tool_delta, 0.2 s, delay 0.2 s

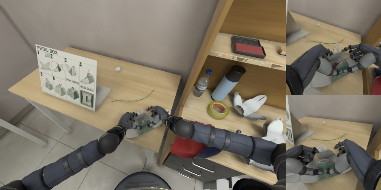R 26 598 317, -69 72 6, 8 -1 100, 56, tips 15 -2 124, 15 95 125, 7 43 74, -10 40 65, -21 39 59. L -20 600 296, 68 70 24, 32 1 -95, 40, tips 15 -9 127, 16 -84 128, 6 -44 70, -10 -40 62, -21 -40 56. Base. Head -3 52. Camera 653, 0 79 62, 100 0 0

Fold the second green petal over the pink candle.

R499500500500500500501t500500500i500500500m500500500r500500500l500500500 L501496502504500496490t500492499i500506499m500500496r500500496l500499497 B500500500 E499500
